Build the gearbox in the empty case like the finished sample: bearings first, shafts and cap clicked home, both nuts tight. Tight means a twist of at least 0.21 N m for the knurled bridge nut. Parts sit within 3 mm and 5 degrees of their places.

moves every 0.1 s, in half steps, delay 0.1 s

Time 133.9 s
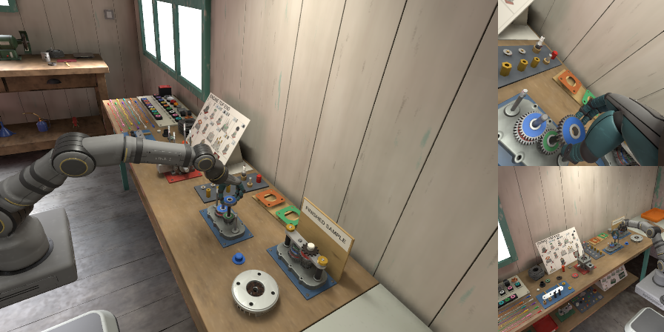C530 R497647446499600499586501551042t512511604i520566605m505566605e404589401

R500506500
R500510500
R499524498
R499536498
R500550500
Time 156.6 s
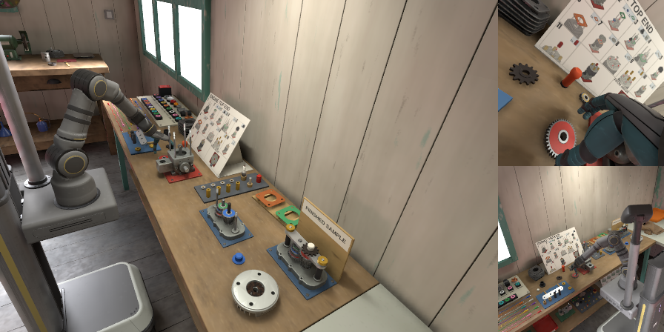C530 R410668559500600500596500528066t513500605i520579606m506579605e374572488

hold
R502498499
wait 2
R499516498
R499534498
R499546498
R499544498
R500530500
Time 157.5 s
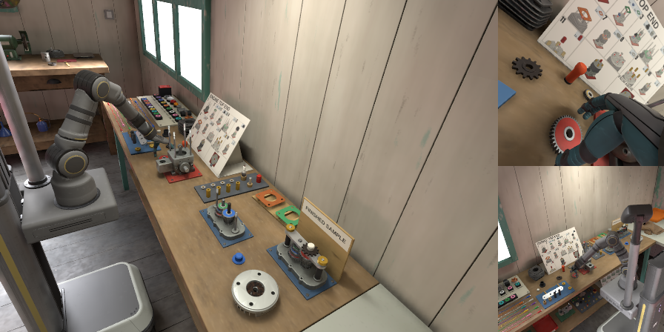C530 R410674558500600500596500528066t513500605i520579606m506579605e375574491

R500514500
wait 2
Rt500501500i500499500m500497500
Rt500504500i500496500m500495500
Rm500495500
Rt500503500i500496500m500495500
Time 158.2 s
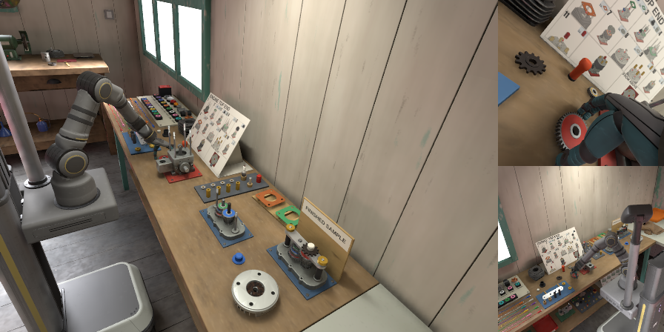C530 R410676559500600500596500528063t513501605i520577606m505576605e376575493

Rt500503500i500496500m500495500
Rt500503500i500496500m500495500
Rt500503500i500496500m500498500
Rt500503500i500496500m500501500
Rt500504500i500496500
Rt500501500i500500499m500498500
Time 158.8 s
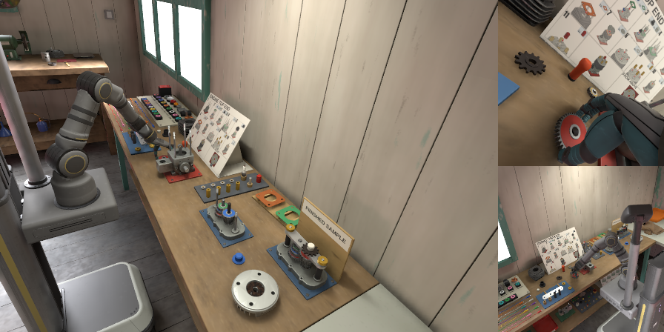C530 R410676559500600500596500528052t513506605i520570606m505572605e376575493

Rt500504500i500498500m500496500
Rt500509500i499496500m500494499
R501498497t500510500i499494500
R501486497t501511500i499494500m500494499
R502468499t501511499
R508432504
R516396509501498502500
R523362511501496502500
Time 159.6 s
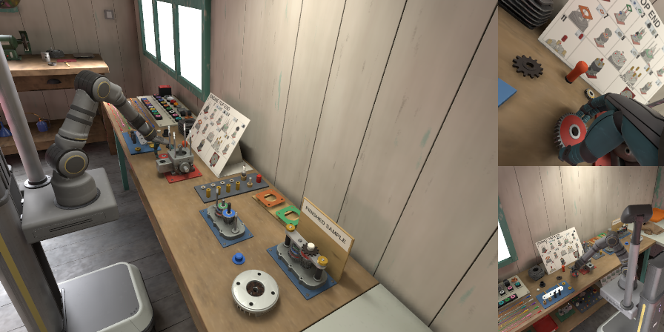C530 R410672559500600500596500528049t513507605i520569606m505570605e375573490

R531340510500494500500
R534330504500492500500
R538328499500492500500
R544330488500494500500
R551334477500494500500
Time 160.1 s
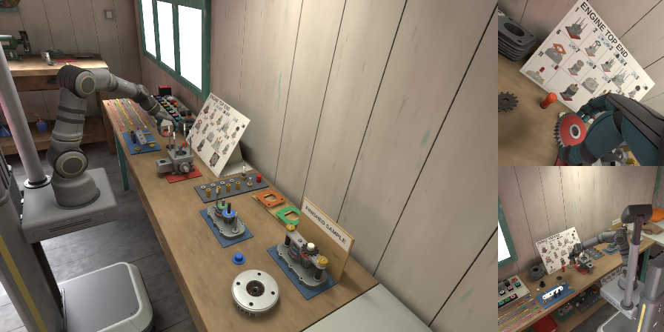C530 R417640560500600500595500532049t513507605i520569606m505570605e369567479

R564350455500494500500
R579374432500492500500
R597422406500492500500
R609468387500492500500
R613506374500494500500
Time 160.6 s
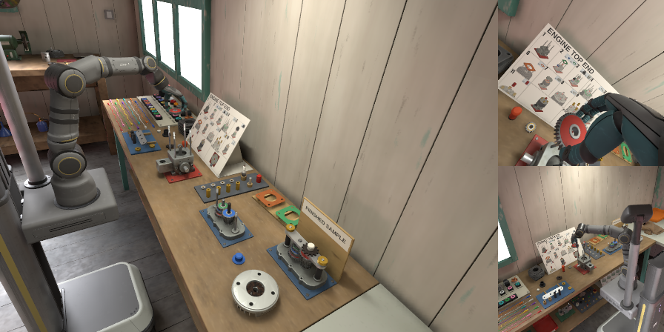C530 R433610547499600500593500537049t513507605i520569606m505570605e364565470

R612522366499494498500
R610528365499494498500
R606530362499494498500
R604530361500494500500
R601530358500494500500
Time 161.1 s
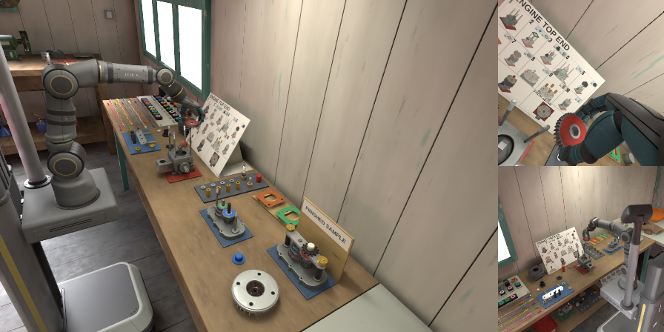C530 R456614519500600501591500541049t513507605i520569606m505570605e366565466

R597530355498494501500
R595528354497494499500t499510499i500494499
R590528353499492498500
R588530354499492498500
R587530350500492500500
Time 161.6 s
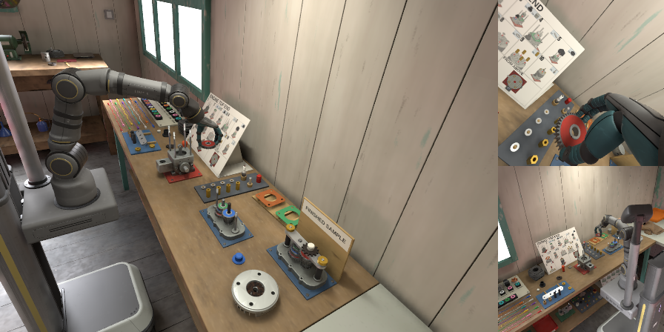C530 R474620491499600500589500545049t512507604i520569605m505569605e375567464

R585532351500494500500
R579542351499494498500
R572558360499494498500t502511500e583556441
R557582378499494498500
R541598404
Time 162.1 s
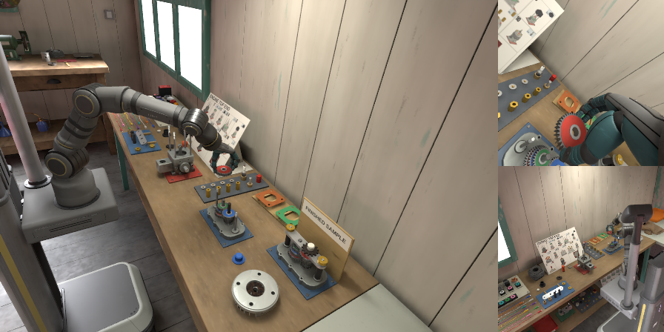C530 R493630456499600500587500550049t512507604i520569605m505569605e396578453

R522594438
R507576467
R500544489
R499520498
hold
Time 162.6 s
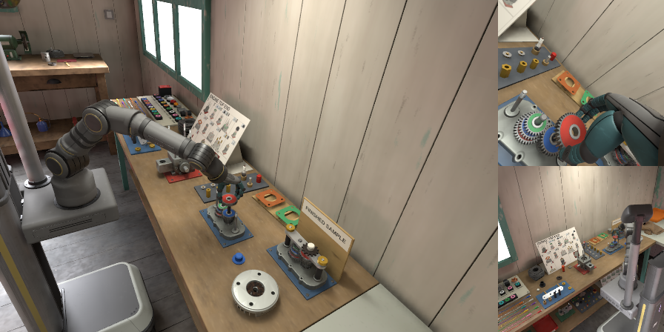C530 R496647445500600501586500551049t513507605i520569605m505569605e401583448

R500498500
hold
hold
hold
hold
R499498503
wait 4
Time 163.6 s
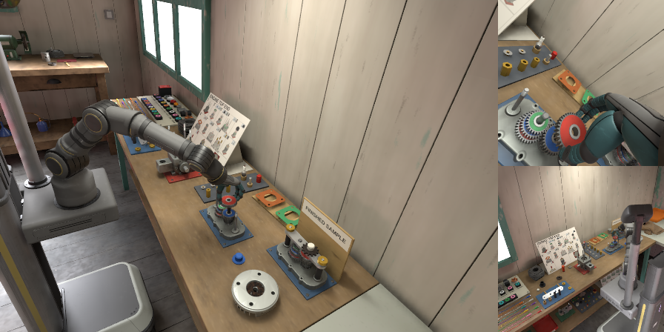C530 R496648445500600500586500551049t513507605i520569605m505569605e401583448

R501498502498498501500
R504498505
R504500505496500500500
R504506505
R501508502
hold
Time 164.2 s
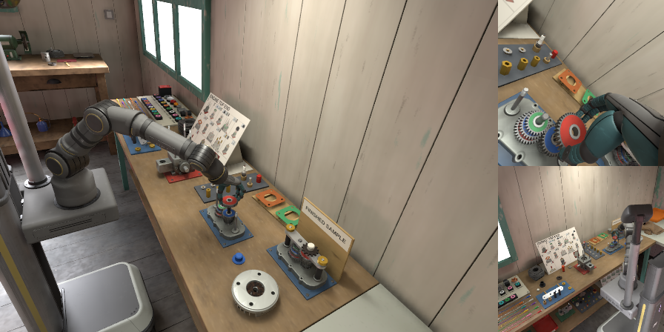C530 R497649446500600498586501551049t513507605i520569605m505569605e402584449

hold
hold
R498520501
R498540501
R498554501
R500548500
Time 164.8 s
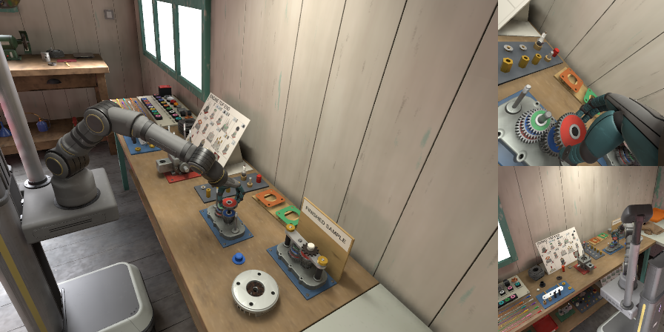C530 R497652446500600498586501551049t513507605i520569605m505569605e402584448

R501530502
hold
R500502500
hold
hold
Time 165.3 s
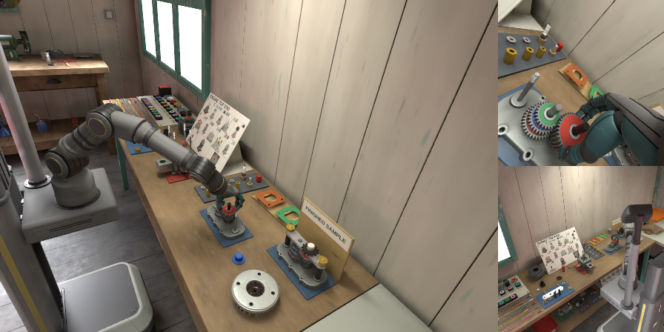C530 R497658446500600498586501551049t513507605i520569605m505569605e403586448

hold
Rt500508499i499496500m500496499
R500496500t500503500i500499500m500499500
R500492500t500499500i500501500m500501500
R500484500t500499500i500501500m500501500
R498476501t500497500i500502500m500502500
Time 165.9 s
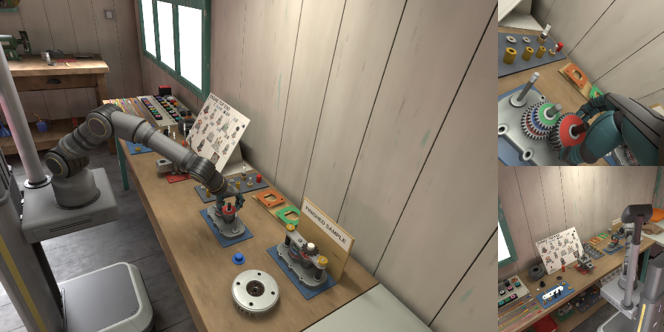C530 R497658446500600498586501551050t513507605i520570605m505570605e403586448

R498466501t500495500i500506500m500506500
R501452502t500493500i500508500m500508500
R501440504t500495500
R504426516500508500500
R504416535500518500500
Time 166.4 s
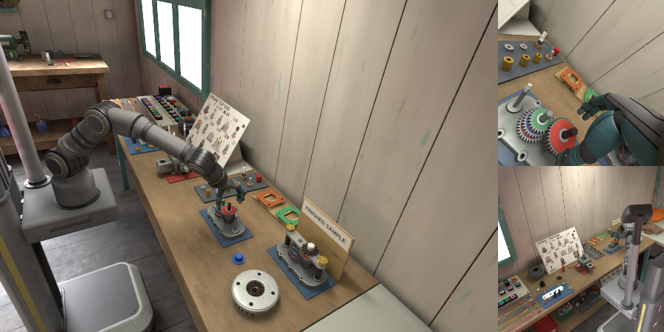C530 R497649446500600498586501551065t513500605i520578605m505578605e401583449

R497418567500528500500
R488432599500532500500
R475456622500534500500
R469478633502534499500
R464494637502534499500
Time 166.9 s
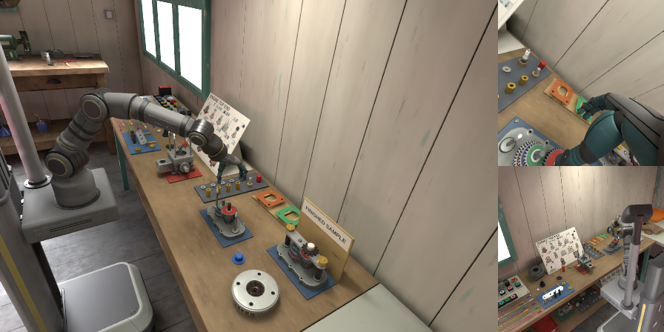C530 R495635464500600498595501532066t513500605i520578605m505579605e393575462

R462504638502534499500
R460508639500534500500
R457508638500536500500
R455508636500536500500
R450506634502536499500
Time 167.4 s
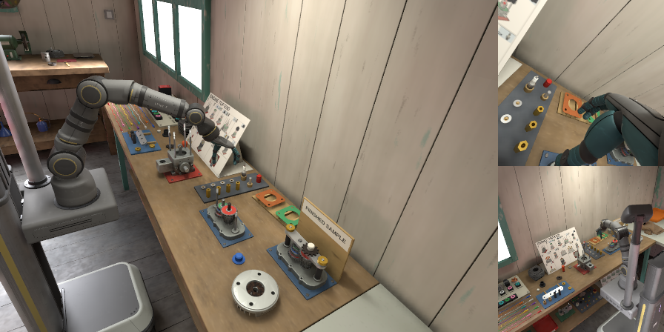C530 R487635493500600499600500507066t513500605i520578605m505579605e385572476

R445508634502536499500
R442508631502536499500
R438508630500536500500
R434508627500536500500
R431508624500534500500
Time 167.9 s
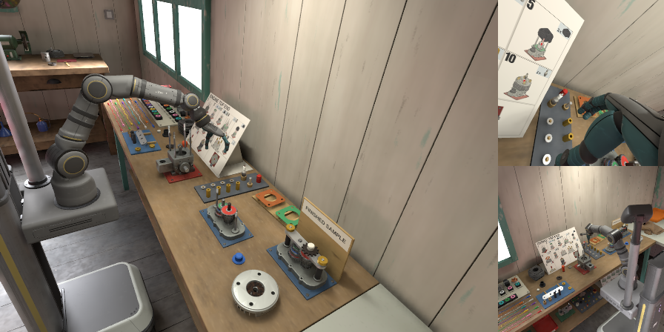C530 R476637519500600499599500483066t513500605i520578605m505579605e381574487

R427508624502534499500
R423508620502534499500
R420510617503536501500
R419520614501536502500
R418534607501536502500
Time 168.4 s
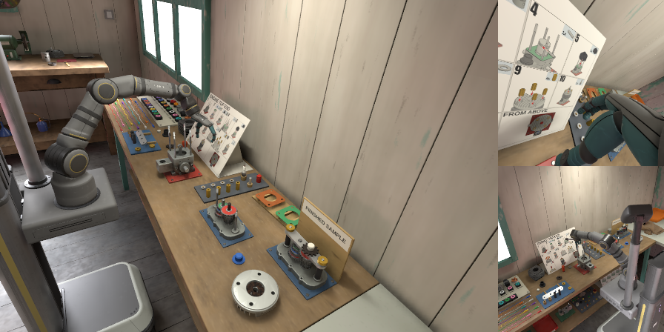C530 R459639548500600500590500456066t513500605i520578605m505579605e378585505

R422558595500534500500
R427582579500534500500
R439604555500530500500
R451612533500526500500
R467600514
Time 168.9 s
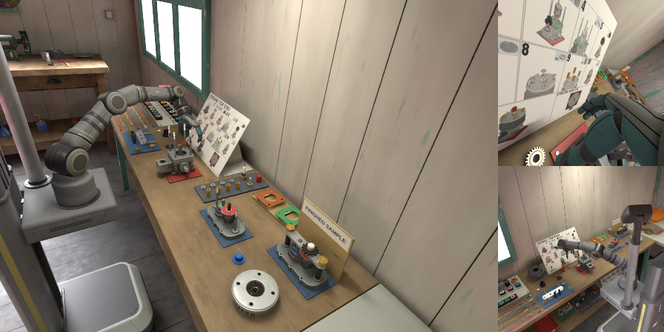C530 R445652565500600499577500437066t513500605i520578605m505579605e378599516

R480578503503508501500
R491546499
R497522497
R499506498500500500500
R501500497
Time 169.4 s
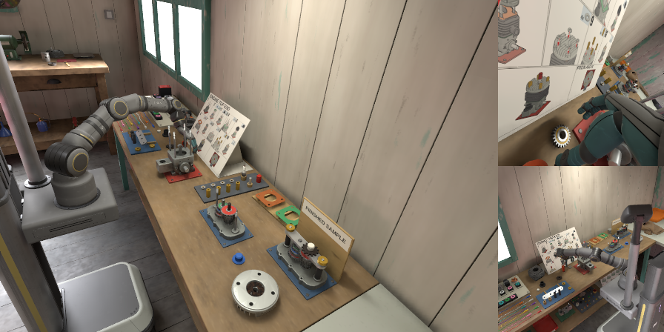C530 R440668567500600500572501431066t513500605i520578605m505579605e377604519

hold
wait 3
R503498497
hold
hold
hold
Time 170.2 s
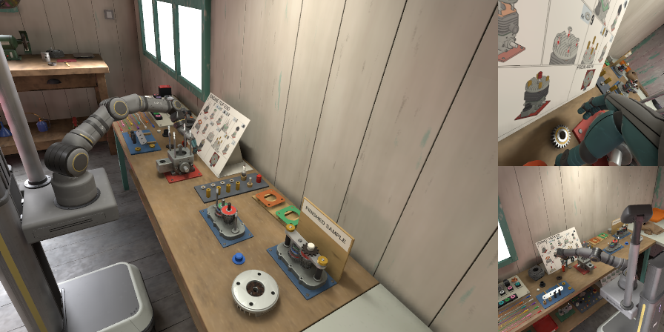C530 R440668567500600500572500431066t513500605i520578605m505579605e377604519

hold
Rt500505500i500494500m500495500
Rt500510500i500488500m500489500
Rt500511500m500489500
Rt500504500i500495500m500495500
Rt500503500i500498500m500497500
Rt500499500m500499500
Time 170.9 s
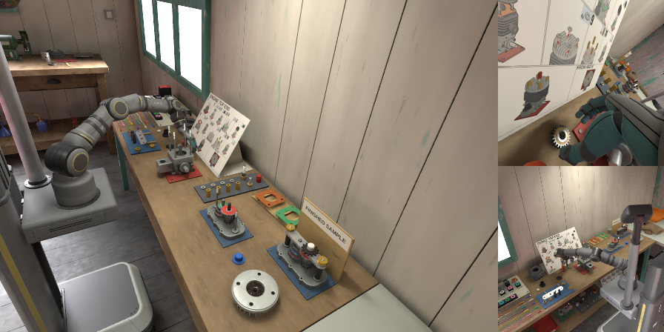C530 R440668567500600500573500431044t513510605i520566605m505567605e377604519

Rt500506499i499496500m500496499
Rt500501500i500499500m500499500
Rt500505500i500497500m500497500
Rt499500500i500501500m500501500
R502510499500494500500
R502528499500484500500t500499500i500502500
R500544500500478500500
R500548500500480500500
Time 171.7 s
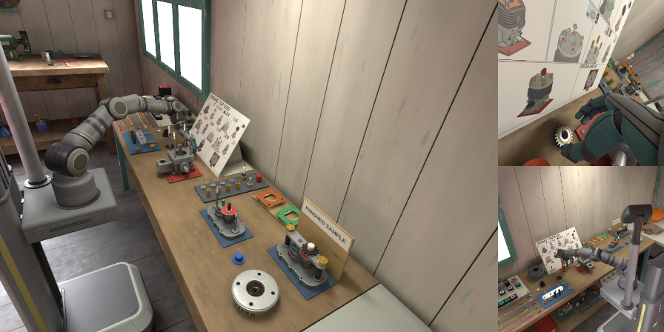C530 R440670567500600500576500435041t513512605i520566605m505566605e376604519

R500538500
R502522499
hold
hold
hold
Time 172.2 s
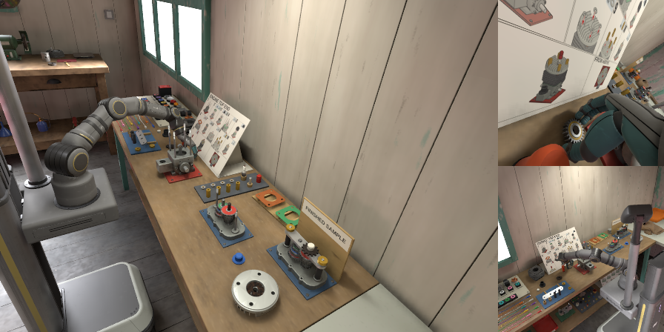C530 R440677567500600500580500440042t513512605i520566605m505566605e375605520

Rt500503500i500497500m500498500
Rt500505500i500495500m500495500
Rt500505500i500495500
Rt500505500i500495500m500495500
Rt500505500i500495500m500495500
Rt500504500i500495500m500495500
Rt500502500i500495500m500495500
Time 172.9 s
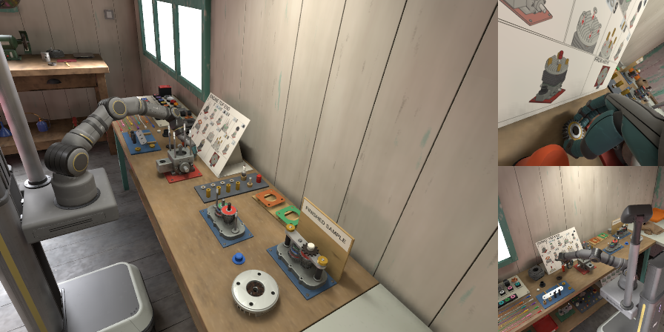C530 R440677567500600500580500440029t513518605i520560605m505560605e375604520

Rt500503499i500499499m500499499
Rt500508498i499498499m500498499
Rt501513497i499496499m500497499
R501496497t501511498m500496499
R501484497500498500500t501511498i499494499m500495499
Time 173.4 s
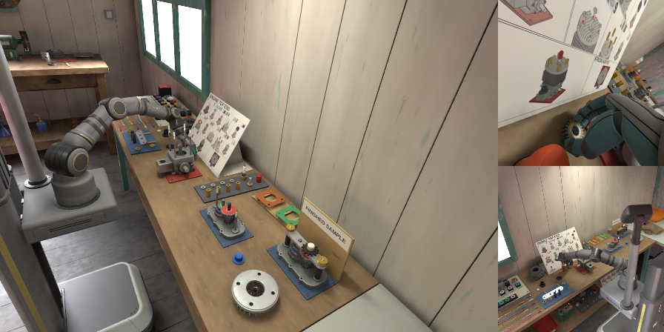C530 R440677567500600500580500440026t513520604i520558605m505559605e375605520

R501468497m500494498
R501434497500492500500
R501400497500484500500
R502372495500476500500
R504356492500472500500
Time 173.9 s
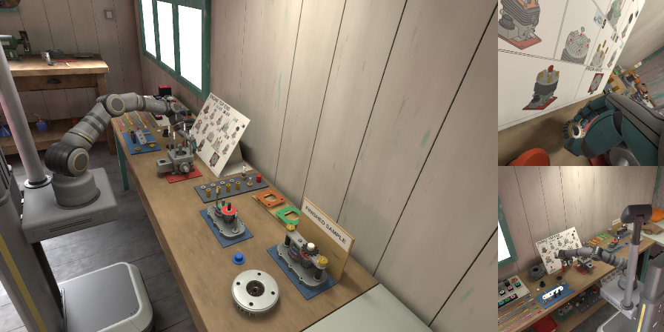C530 R440667567500600500583500444026t513520604i520558605m506559605e374599517

R504350488500472500500
R507346485500470500500
R511348477500470500500
R515350471500470500500
R521356458500472500500
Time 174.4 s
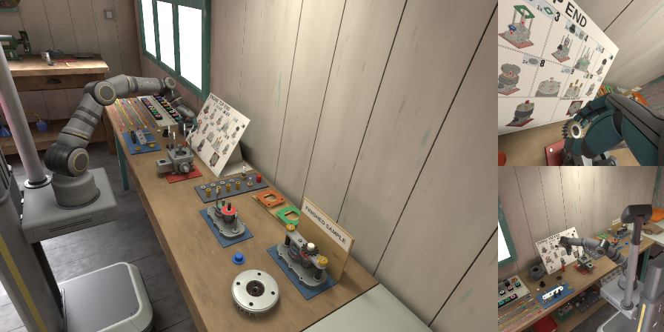C530 R441636565500600500593500463026t513520604i520558605m506559605e372585507

R528366443500472500500
R541400414500472500500
R551438391500470500500
R560486375500470500500
R562520370500470500500
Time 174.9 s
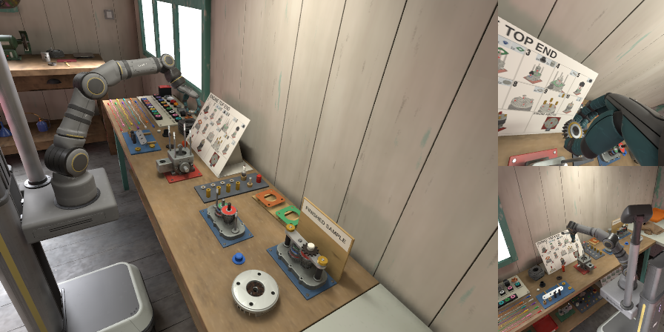C530 R449610548500600500599500486026t513520604i520558605m506559605e371571489

R562544368500470500500
R562550368500472500500
R562552368500472500500
R562550370500472500500
R562550370500470500500
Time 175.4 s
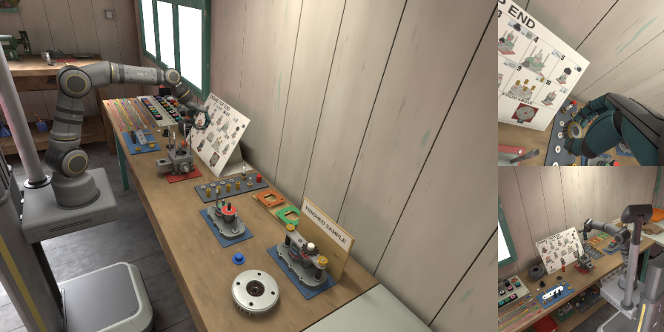C530 R461619520500600500600500508026t513520604i520558605m506558605e369566473

R562550368500470500500
R562550368499470498500
R564550367499470498500
R564550369499470498500
R564550369500470500500
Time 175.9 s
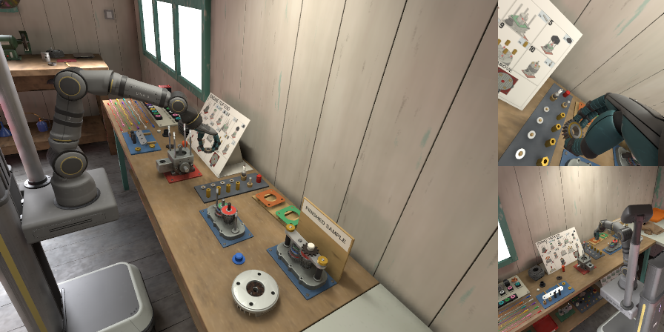C530 R474630492500600500596500529026t513520604i520558605m506558605e376567470

R562552370500470500500
R561554372499470498500
R559558378499474498500
R552562389499480498500
R539560417500488500500
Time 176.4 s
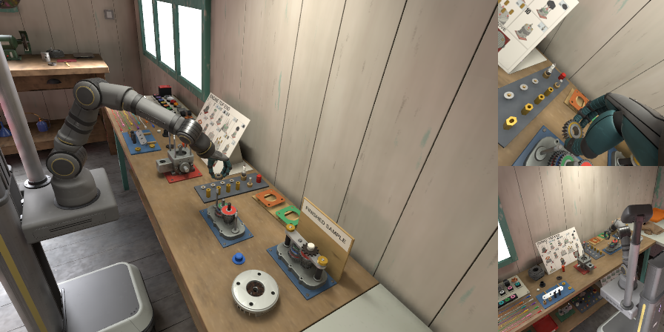C530 R487642465500600500588500548026t513520604i520558605m506558605e393575464

R525554446
R512534474
R505516490
hold
hold
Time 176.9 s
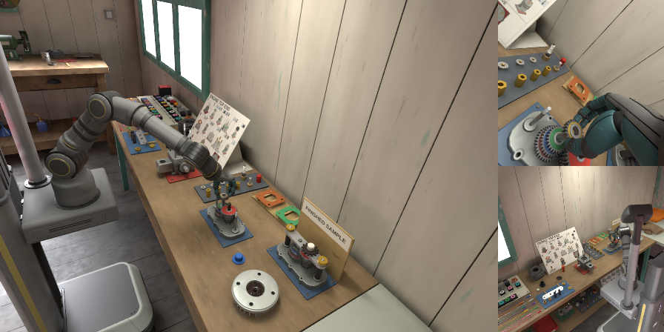C530 R491651455500600501586500552026t513520604i520558605m506558605e399580460

hold
hold
R501500502
R499500503
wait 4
R500502500
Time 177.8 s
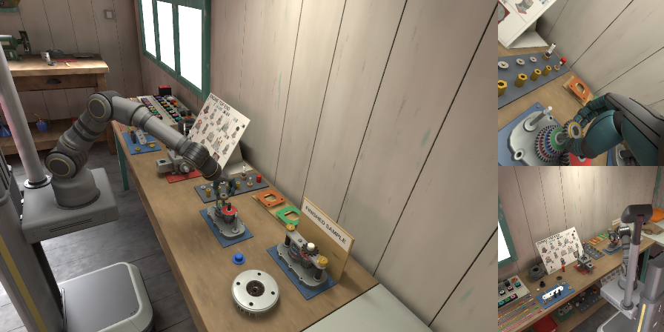C530 R491651456500600500586500552026t513520604i520558605m506558605e399579461

R500504500502498499500
R500510500
R500514500
R500522500
R500530500
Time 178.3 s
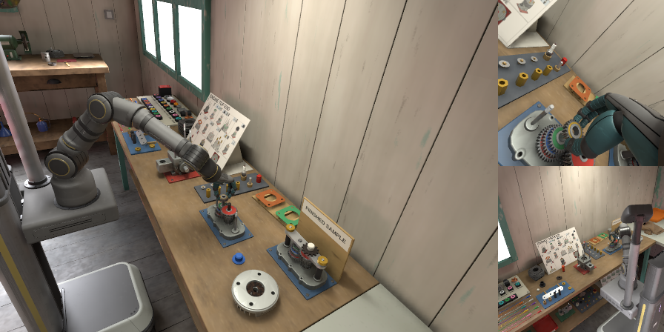C530 R491653456500600501585499552026t513520604i520558605m506558605e400580460

R500532500
R500528500
R500516500
R500508500
hold
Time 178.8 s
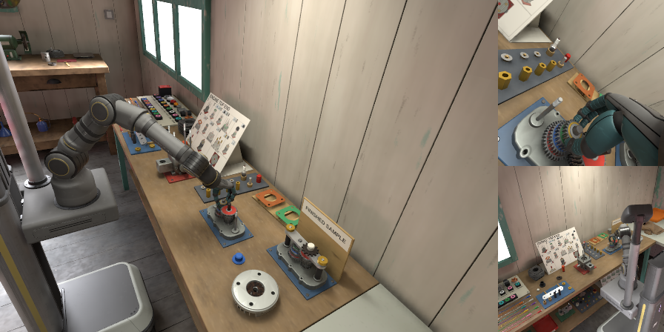C530 R491658456500600501585499552026t513520604i520558605m506558605e401581460

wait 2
R500498500t501508498i500496499m499496499
R500496500t500503500i500499500m500499500
R500490500t500499500i500501500m500501500
R500480500t500499500i500501500
R500466500t500498500i500502500m500502500e491492510
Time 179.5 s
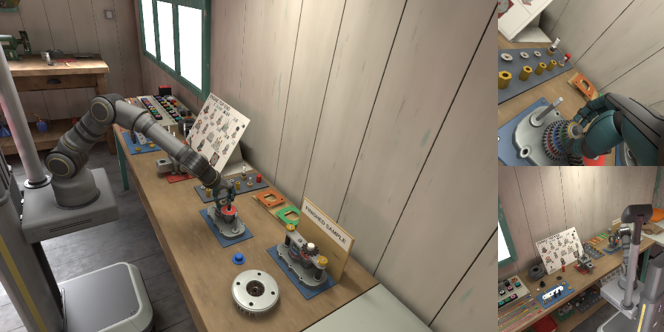C530 R491658456500600501585499552028t513519605i520559606m505559605e401581460

R501452504t500498500i500503500m500503500
R508438516500498500500t500494500i500506500m500506500
R514430533500494500500i500506500m500506500
R512428560500490500500m500504500
R502430585500486500500
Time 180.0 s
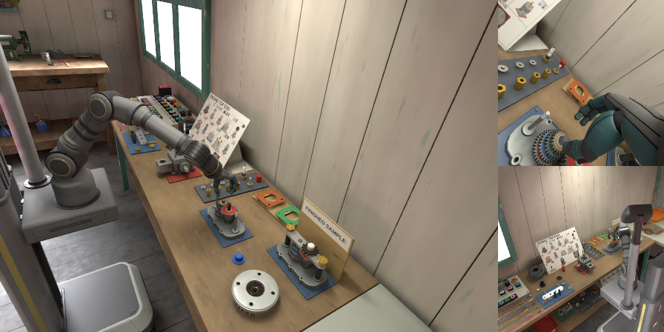C530 R492648458500600501585499553038t513514605i520565606m505565605e399579462

R485442614500484500500
R474456636500482500500
R466474654500482500500
R460486660500480500500
R453494665500480500500
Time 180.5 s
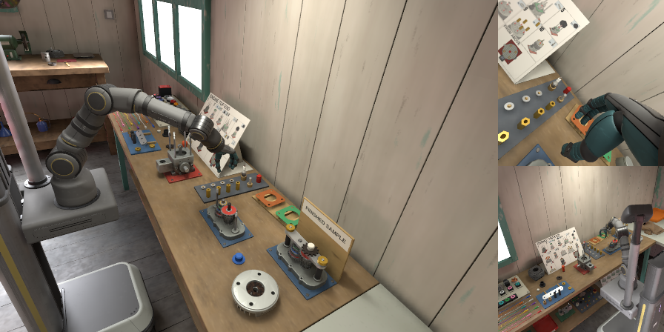C530 R489636482500600501578499563041t513513605i520566606m505567605e394576468

R448494663500480500500
R443496662500480500500
R440496659500480500500
R433496657500480500500
R425496654500480500500
